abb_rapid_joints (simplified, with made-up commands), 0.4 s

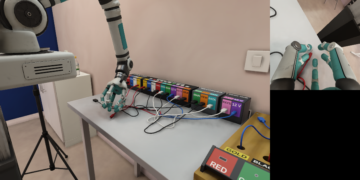R joints -11 53 111 -15 62 -77, 343 -3 54, -64 -36 -68, -28 93 -23, 40, tips 0 -28 146, 26 -9 147, 16 23 147, -16 23 147, -27 -8 146. Torso joints 807. Base. Camera -31 -608 350, 62 72 -29, 75 -66 -3
MoveAbsJ [-11.1,53.1,111.4,-15.2,62.0,-77.3], v10, fine, tool0;
g_MoveTo 40.2;
Set_thumb [0.0,-28.2,146.3];
Set_index [26.3,-8.6,146.9];
Set_middle [16.4,22.6,146.5];
Set_ring [-16.4,22.8,146.7];
Set_little [-26.7,-8.4,146.2];
Set_torso [807.1];
Set_base [0.0,0.0,0.0];

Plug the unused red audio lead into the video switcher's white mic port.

MoveAbsJ [-11.1,57.0,109.4,-15.3,60.0,-76.7], v80, fine, tool0;
g_MoveTo 40.4;
Set_thumb [0.0,-28.6,146.3];
Set_index [26.4,-8.7,146.9];
Set_middle [16.1,23.2,146.5];
Set_ring [-16.1,23.2,146.7];
Set_little [-26.8,-8.4,146.2];
Set_base [0.2,0.0,0.0];
